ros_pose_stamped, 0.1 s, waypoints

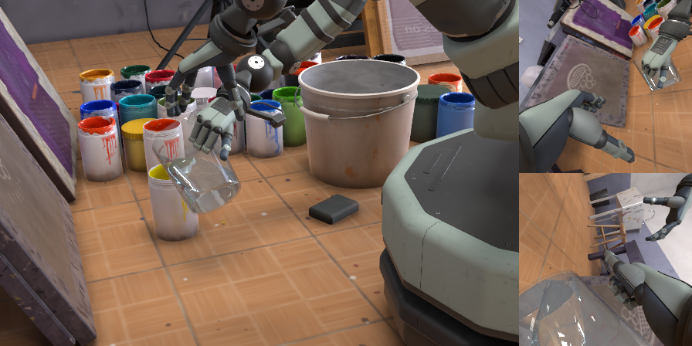R 590 61 215, 37 44 -82, -22 90 38, 0, tips 57 80 66, 19 39 55, 5 38 51, -10 36 46. L 479 195 365, 0 0 -100, -100 0 0, 81, tips 13 10 103, 18 -89 104, 3 -89 105, -11 -90 102. Camera -35 1045 710, 42 -81 -41, -90 -44 -4
right_pose: {position: {x: 0.5899, y: 0.0605, z: 0.2153}, orientation: {x: -0.069, y: 0.952, z: 0.216, w: 0.208}}
right_gripper: {position: 0.0000}
right_thumb: {thumb_x: 0.0570, thumb_y: 0.0795, thumb_z: 0.0661}
right_index: {index_x: 0.0187, index_y: 0.0386, index_z: 0.0547}
right_middle: {middle_x: 0.0047, middle_y: 0.0378, middle_z: 0.0508}
right_ring: {ring_x: -0.0100, ring_y: 0.0361, ring_z: 0.0456}
left_pose: {position: {x: 0.4794, y: 0.1951, z: 0.3649}, orientation: {x: 0.707, y: -0.707, z: -0.001, w: 0.001}}
left_gripper: {position: 0.0806}
left_thumb: {thumb_x: 0.0126, thumb_y: 0.0103, thumb_z: 0.1033}
left_index: {index_x: 0.0177, index_y: -0.0890, index_z: 0.1043}
left_middle: {middle_x: 0.0034, middle_y: -0.0895, middle_z: 0.1053}
left_ring: {ring_x: -0.0105, ring_y: -0.0901, ring_z: 0.1021}

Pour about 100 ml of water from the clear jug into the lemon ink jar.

right_pose: {position: {x: 0.5902, y: 0.0606, z: 0.2172}, orientation: {x: -0.070, y: 0.952, z: 0.213, w: 0.210}}
right_thumb: {thumb_x: 0.0539, thumb_y: 0.0807, thumb_z: 0.0668}
right_index: {index_x: 0.0187, index_y: 0.0403, index_z: 0.0538}
right_middle: {middle_x: 0.0045, middle_y: 0.0399, middle_z: 0.0495}
right_ring: {ring_x: -0.0104, ring_y: 0.0381, ring_z: 0.0452}
left_pose: {position: {x: 0.4793, y: 0.1954, z: 0.3655}, orientation: {x: 0.707, y: -0.707, z: 0.000, w: 0.000}}
